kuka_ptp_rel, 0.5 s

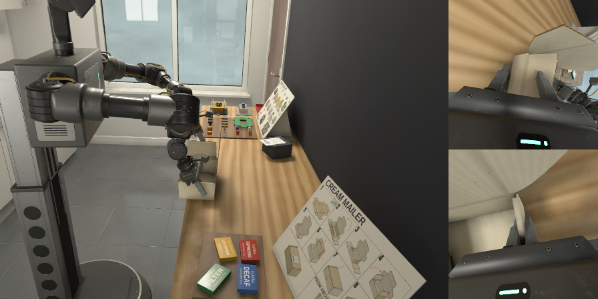R joints 87 2 -123 102 -67 -38 19, 526 -81 38, 49 -6 -87, -13 -99 0, 9. L joints 69 53 -90 112 -31 -16 -47, 549 184 119, 43 -57 -70, -14 -81 57, 56. Torso joints 792. Base. Camera 448 -1234 746, 12 90 -41, 99 -11 4

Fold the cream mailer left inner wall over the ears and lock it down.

R: PTP_REL {A1 -0.03, A2 0.21, A3 -0.04, A4 -0.06, A5 0.30, A6 -0.01, A7 -0.35}
R: GRIP(0.0)
L: PTP_REL {A1 -1.00, A2 -4.92, A3 0.47, A4 -2.09, A5 0.03, A6 -1.69, A7 2.61}
L: GRIP(62.2)
